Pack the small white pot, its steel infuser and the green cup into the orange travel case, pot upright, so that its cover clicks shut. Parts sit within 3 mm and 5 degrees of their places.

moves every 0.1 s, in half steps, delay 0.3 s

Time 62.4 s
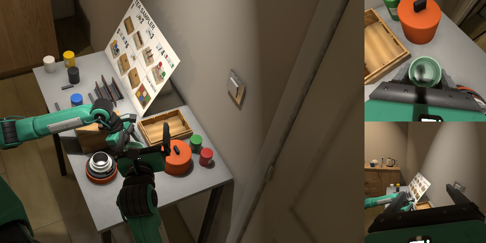C551 R497734434500507600593464502110e520810339 L489847492555580478463500407078e372837498

R494504506500498506500 L497478500
R494510514500494511500 L497460500501500496500
R492518523500492517500 L496444501500502492500
R490524530500490523500 L496438501498504482500
R489528537502490527500 L497444503498506470500e480512494
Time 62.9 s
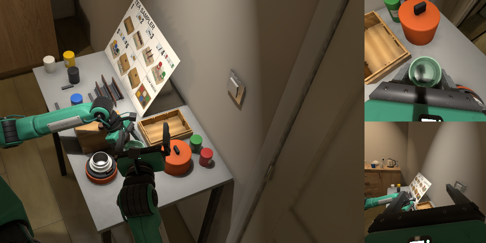C551 R496736436497507600595470505110e519811340 L489842492557579478463501407078e373836499

R487530538500488528500 L497452500497506466500
R487532538500486528500 L497452500497506463500
R487532538502486530500 L496452501498508462500
R487532538502488530500 L494452503498508465500
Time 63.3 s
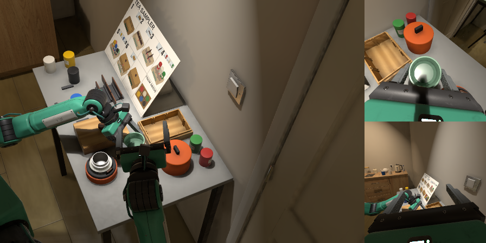C551 R495742443488506599598487512110e514819346 L489831492569567475460506408078e369837499

R489532540500488528500 L494452503498506465500
R490530538500486528500 L493452501497506463500
R489530537500486531500 L492452503497506463500
R489532537500488531500 L490450504498506465500e487518476
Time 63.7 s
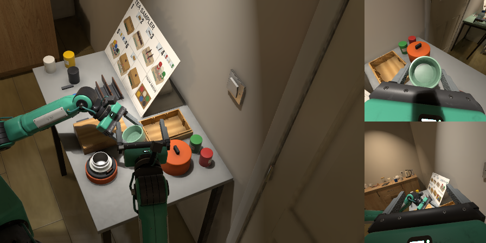C551 R492750453476501597596512523110e507828351 L488820493585543469459518411078e362841496

R490530538502488530500 L489452503498508465500
R490530538502488530500 L489452503497508463500
R490530538500486528500 L487454504497506463500
R490532538500486528500 L487452504498506465500
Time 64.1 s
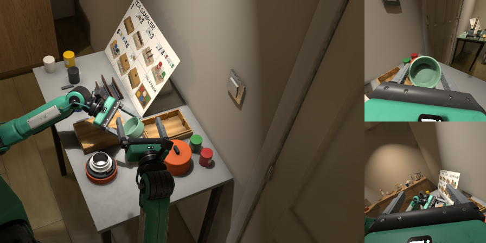C551 R491756460468494595589531532110e499836357 L487810494591521465460526412078e359845492

R490530535502488530500 L487452504498506465500
R490530535500488531500 L484452504498506465500
R492530537499488530500 L484454504498506465500
R492530537500488528500e456520533 L484454504497508463500
